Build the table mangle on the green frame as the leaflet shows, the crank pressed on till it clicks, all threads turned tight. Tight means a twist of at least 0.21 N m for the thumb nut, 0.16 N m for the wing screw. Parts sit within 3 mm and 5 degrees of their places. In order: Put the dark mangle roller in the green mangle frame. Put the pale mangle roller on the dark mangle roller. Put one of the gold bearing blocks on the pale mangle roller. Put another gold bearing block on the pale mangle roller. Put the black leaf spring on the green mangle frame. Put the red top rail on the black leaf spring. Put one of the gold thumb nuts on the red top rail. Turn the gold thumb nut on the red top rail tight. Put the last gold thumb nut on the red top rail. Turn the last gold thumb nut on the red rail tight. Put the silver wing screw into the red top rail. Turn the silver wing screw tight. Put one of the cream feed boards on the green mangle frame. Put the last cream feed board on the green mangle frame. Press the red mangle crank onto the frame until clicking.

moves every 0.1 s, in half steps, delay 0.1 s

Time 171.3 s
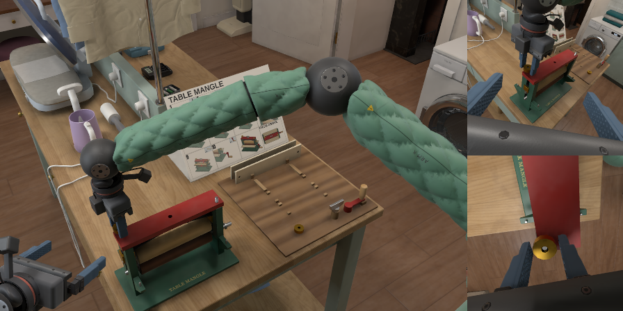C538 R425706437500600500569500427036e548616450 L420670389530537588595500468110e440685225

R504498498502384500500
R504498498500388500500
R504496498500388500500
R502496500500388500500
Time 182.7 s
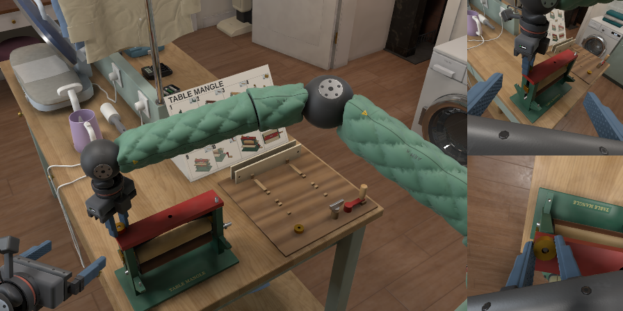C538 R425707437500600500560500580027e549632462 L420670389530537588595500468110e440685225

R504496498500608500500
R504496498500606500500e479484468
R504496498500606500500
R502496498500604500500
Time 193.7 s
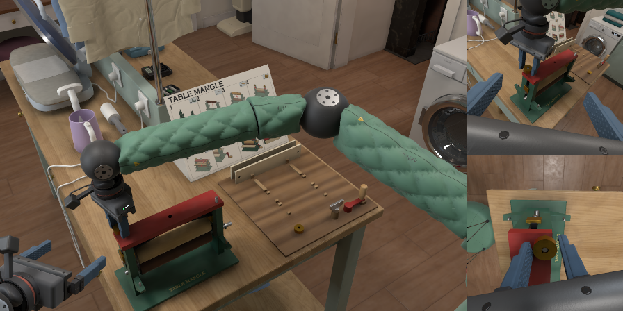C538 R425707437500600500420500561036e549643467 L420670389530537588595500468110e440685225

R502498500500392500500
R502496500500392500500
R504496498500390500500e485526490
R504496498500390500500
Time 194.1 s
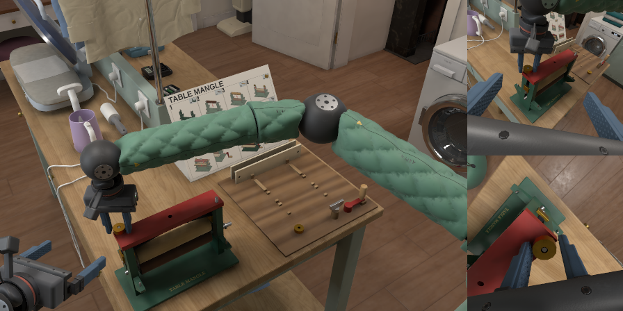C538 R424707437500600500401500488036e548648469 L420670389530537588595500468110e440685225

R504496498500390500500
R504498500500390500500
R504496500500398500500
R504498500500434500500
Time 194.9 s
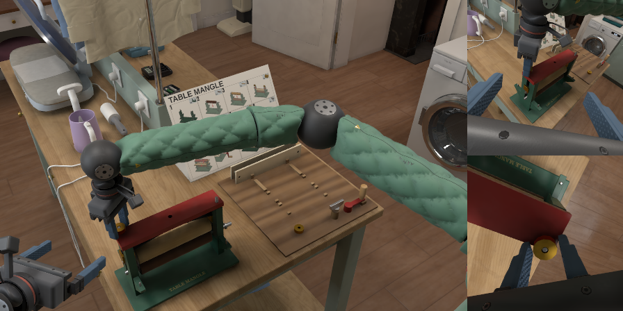C538 R425707437500600500464500407036e548652470 L420670389530537588595500468110e440685225

hold
hold
R502496498500508500500
R502496498500540500500
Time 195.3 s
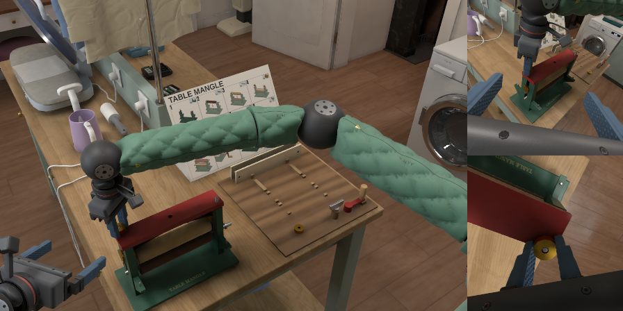C538 R425707437500600500464500407027e548652470 L420670389530537588595500468110e440685225

R502496498500576502500e484492482
R502496500500596502500
R502496500500602500500
R504496498500604500500
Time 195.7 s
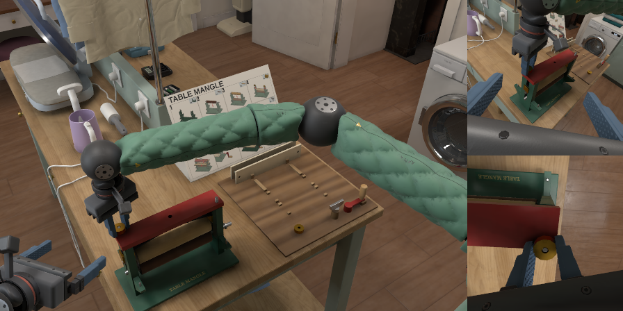C538 R425707437500600500429500430028e549649469 L420670389530537588595500468110e440685225

R504496498500596500500
R504496498500562500500
hold
hold
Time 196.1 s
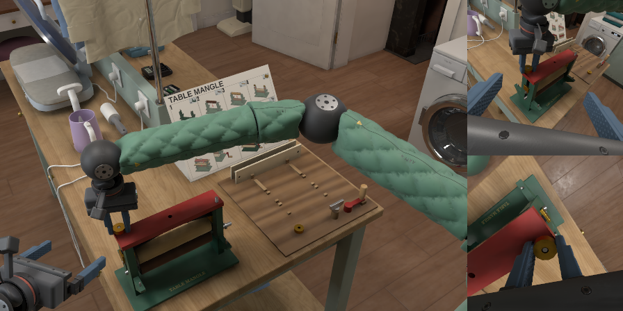C538 R425707437500600500401500484028e549647469 L420670389530537588595500468110e440685225

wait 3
R504494498
hold
hold
R504494498500540502500
R504494498500578502500
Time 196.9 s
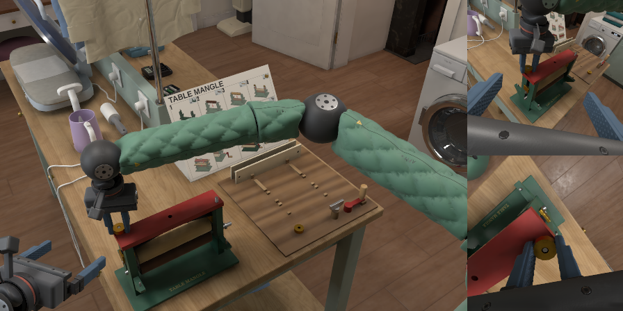C538 R425707437500600500401500488027e549647469 L420670389530537588595500468110e440685225

R504494500500600500500
R504494500500602500500
R506494501500604500500e484488478
R506494501500596500500
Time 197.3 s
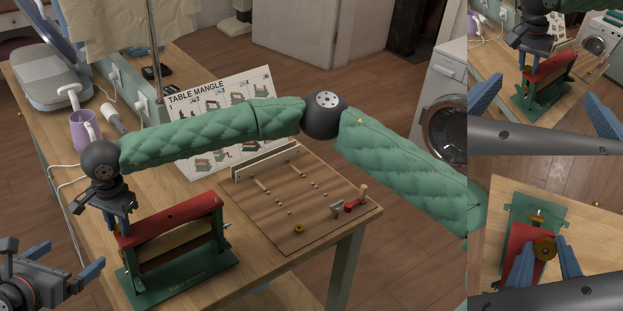C538 R425707436500600500415500553029e549645468 L420670389530537588595500468110e440685225

R506496499500562500500
R504496498500526500500
hold
hold
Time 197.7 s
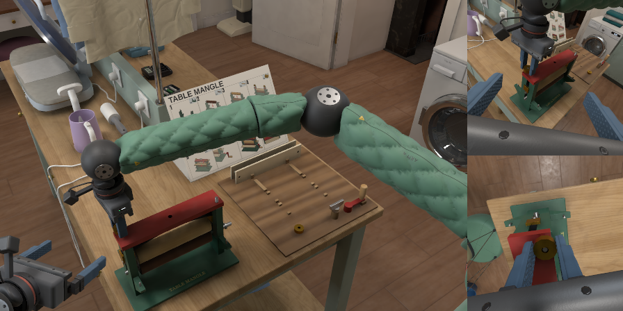C538 R425707437500600500439500579029e549641467 L420670389530537588595500468110e440685225

R504496498500502500510
R504496498500502500508
hold
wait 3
R504488498
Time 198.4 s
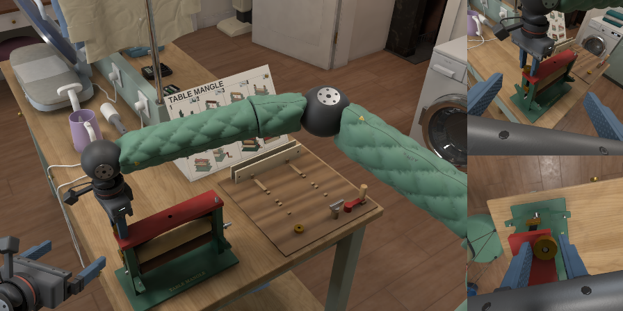C538 R425707436500600500440500580037e549641467 L420670389530537588595500468110e440685225

R506450501500500500500
R514412503500496500507
R545412514500486500500
R580442528500472500500
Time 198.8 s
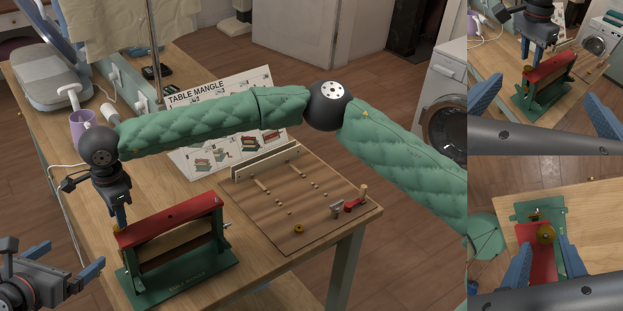C538 R426696437500600500438500579037e550637466 L420671389530537588595500468110e440685225

R603478540500464500500
R609500541500462500500
R611512541500462500500e576508562
R607512539500460500500
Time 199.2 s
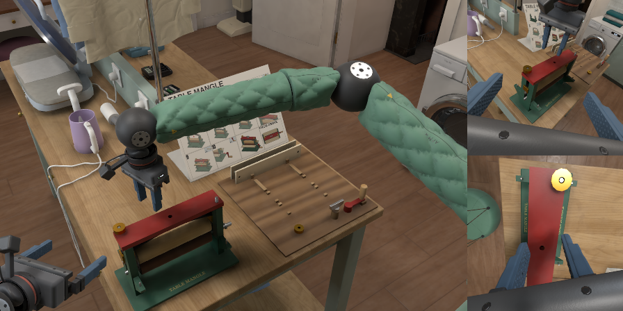C538 R447692445499600500421499561044e567633480 L421670390530537588595500468110e440685226

R611512537500460498500
R613512537500460498500
R613512539498460498500
R611512541498460500500e586524547
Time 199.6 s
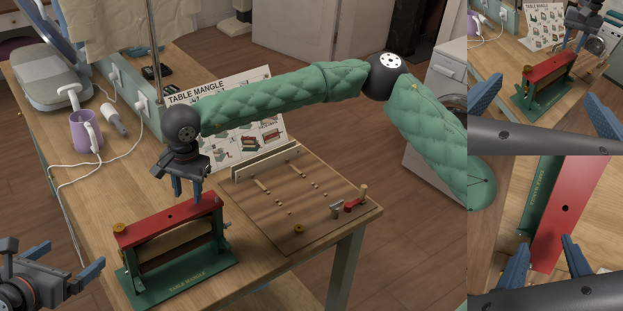C538 R468695453499600501407499536044e587634493 L420670389530537588595500468110e440686225

R613514541500460500500e590518541
R613512539500460500500
R611512539500460498500
R609512539500460498500
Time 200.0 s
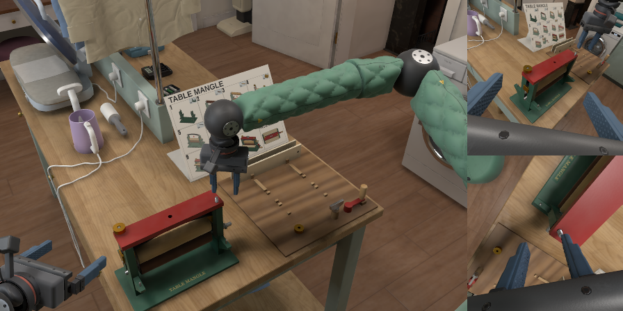C538 R491698462499600500400499508044e609637503 L420670389530537588595500468110e440685225

R609512539500460498500e596526525
R609510539500462498500e595524519
R611510539500462498500e601524516
R611512539500462500500e601530512
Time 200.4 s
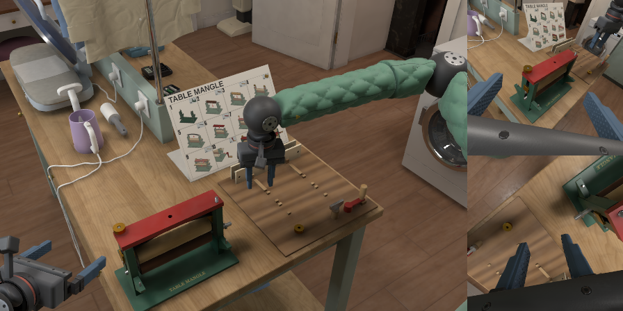C538 R513701471500600501402500479044e631642509 L420670389530537588595500468110e440685225

R607514539500462500500e600532508
R607522539498462498500e598536504
R589540531498468498500e582540502
R568558525500476500500e560544502
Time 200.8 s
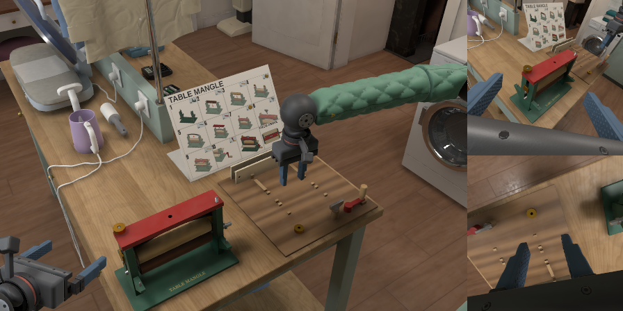C538 R535705479500600500412500453044e655648511 L420670389530537588595500468110e440685225

R537572514500486500500e528542505
R520580506e504538504
R506582501
R504582498
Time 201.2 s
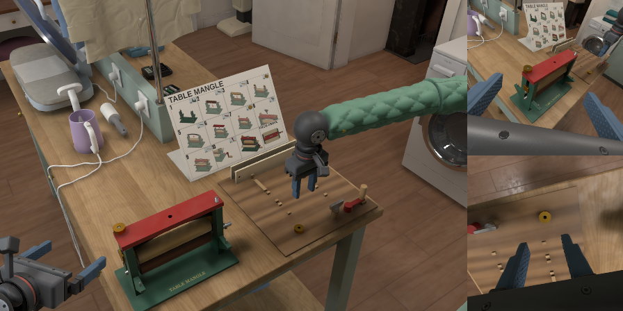C538 R541721482500600500416500446044e664656511 L420671389530537588595500468110e440685225

R502578498502500500500
R504582498
R504578500e483536506
R504574500
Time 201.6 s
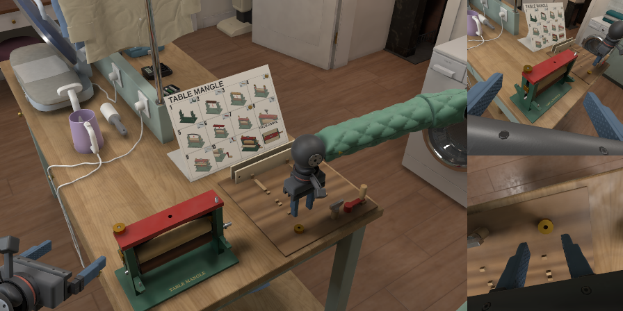C538 R542738482500600500416500446044e663665512 L420670389530537588595500468110e440686225

R502550498
hold
hold
hold
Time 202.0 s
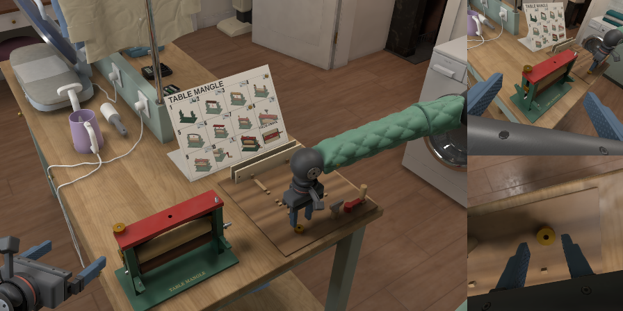C538 R542747482500600500416500446044e662670513 L420670389530537588595500468110e440685225

R502516500
R500536502
R500544502
R502538502
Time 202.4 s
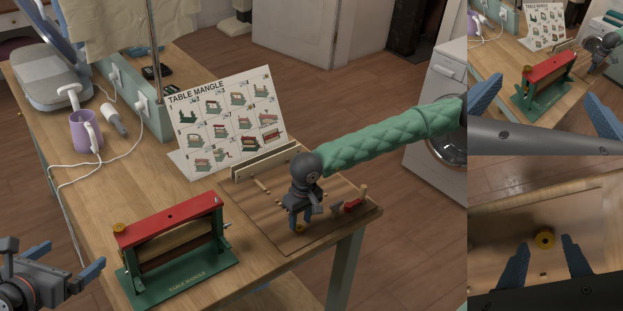C538 R541752482500600500416500446044e661671513 L420670389530537588595500468110e440685225

R502524500
R502510498
R502502498
hold
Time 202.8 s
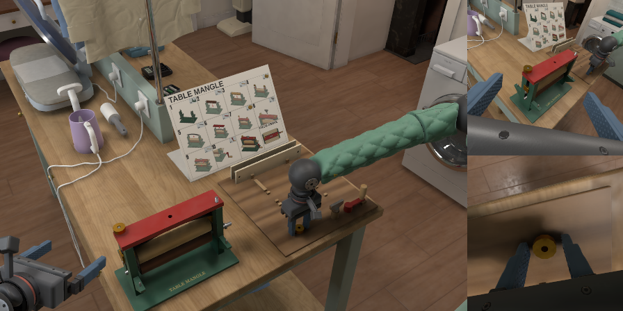C538 R541757482500600500416500446044e661675513 L420670389530537588595500468110e440685225

R504498500500498500460
R504498500500498500460
R502498500500500500465
hold
